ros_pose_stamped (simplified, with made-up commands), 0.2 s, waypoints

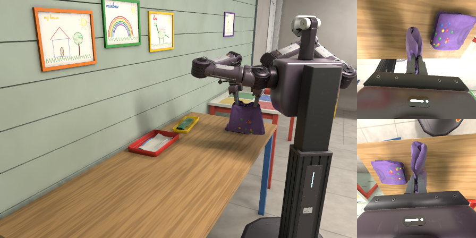R 301 149 1032, 20 6 -98, -84 52 -14, 6. L 363 248 1031, 4 -21 -98, 84 -52 14, 7. Base. Camera -1363 736 1486, 95 -7 -31, -7 -100 0
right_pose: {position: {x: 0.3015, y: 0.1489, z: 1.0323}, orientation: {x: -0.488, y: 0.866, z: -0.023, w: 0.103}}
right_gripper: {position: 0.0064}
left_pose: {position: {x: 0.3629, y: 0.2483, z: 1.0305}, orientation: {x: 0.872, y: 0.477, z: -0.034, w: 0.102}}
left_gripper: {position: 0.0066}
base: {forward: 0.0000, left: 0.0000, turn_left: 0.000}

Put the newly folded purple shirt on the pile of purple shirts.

right_pose: {position: {x: 0.3005, y: 0.1488, z: 1.0328}, orientation: {x: -0.487, y: 0.867, z: -0.024, w: 0.104}}
right_gripper: {position: 0.0053}
left_pose: {position: {x: 0.3620, y: 0.2485, z: 1.0310}, orientation: {x: 0.872, y: 0.477, z: -0.034, w: 0.102}}
left_gripper: {position: 0.0067}
base: {forward: 0.0441, left: -0.0018, turn_left: 0.000}
